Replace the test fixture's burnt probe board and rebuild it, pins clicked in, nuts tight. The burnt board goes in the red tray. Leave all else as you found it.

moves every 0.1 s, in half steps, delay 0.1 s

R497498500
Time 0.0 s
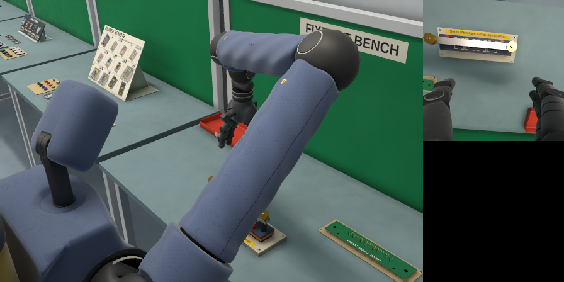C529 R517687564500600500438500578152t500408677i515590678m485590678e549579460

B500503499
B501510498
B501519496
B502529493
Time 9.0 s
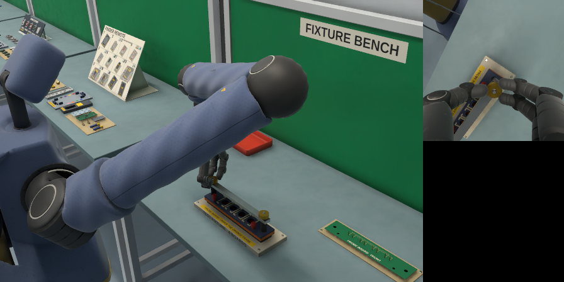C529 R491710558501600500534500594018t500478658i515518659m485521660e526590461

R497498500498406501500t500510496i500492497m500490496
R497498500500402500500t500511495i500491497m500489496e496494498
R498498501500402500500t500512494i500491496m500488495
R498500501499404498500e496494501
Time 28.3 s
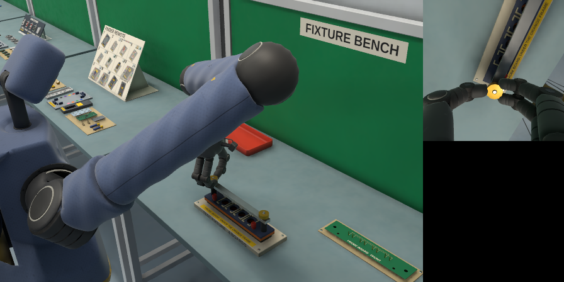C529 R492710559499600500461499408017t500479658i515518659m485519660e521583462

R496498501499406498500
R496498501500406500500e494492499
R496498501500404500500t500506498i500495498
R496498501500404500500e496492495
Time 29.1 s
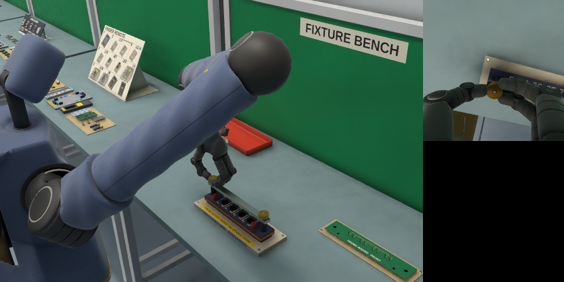C529 R491710559500600499580500440017t500479658i515518659m485519660e518579463

R497498500500404500500
R497498500500406500500e493492498
R497500500500412500500
R497500500500426500500
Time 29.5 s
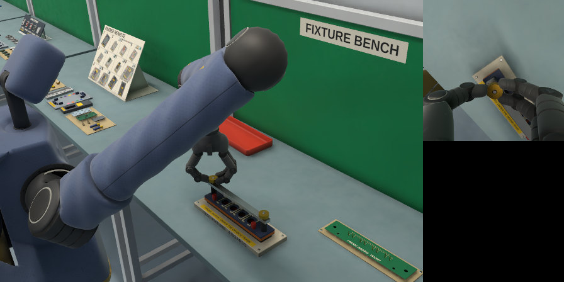C529 R491710559500600500599500513017t500479658i515518659m485519660e516576463

R498498501500446500500
R497498502500474500500
Re497498502
hold
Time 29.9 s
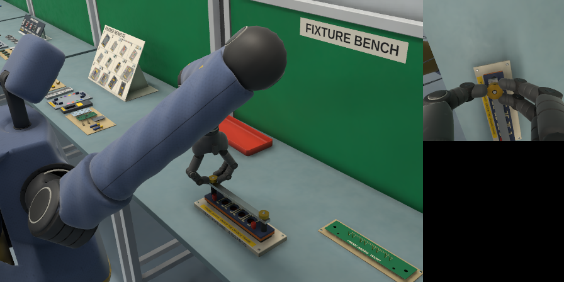C529 R491710559500600500593500537017t500479658i515518659m485519660e516576463

hold
R498500501500504500500t500503499i500497499m500497499
R498500501500508500500t500501500i500499500m500499500
R498498501499512498500t500499500i500501500m500501500
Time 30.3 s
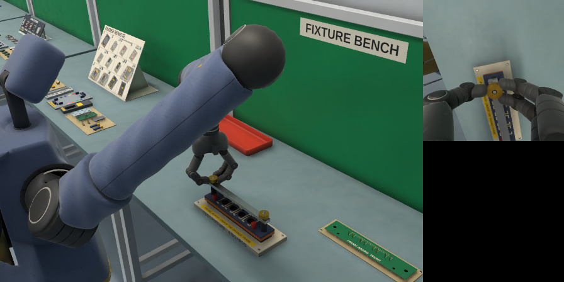C529 R491710559500600500593500536017t500479658i515518659m485519660e515575463

R498498501499520498500t500497500i500503500m500503500
R497498502500538500500t500497500i500504500m500504500
R497496502500556500500m500503500
R498496501500574500500i500502500e508508497
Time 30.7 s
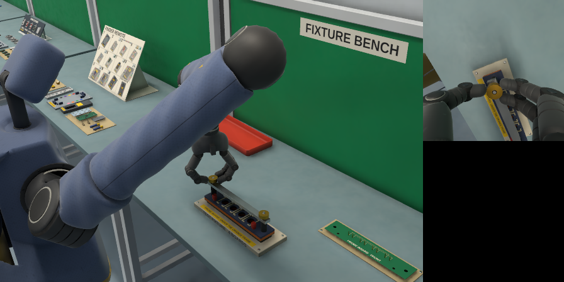C529 R491710559500600500599500515024t500475659i515521659m485523660e516576463

R498498501500588500500i500502500
R498498501500594500500e509512496
R498498501500594500500
R498498501502594499500i500501501e508512494
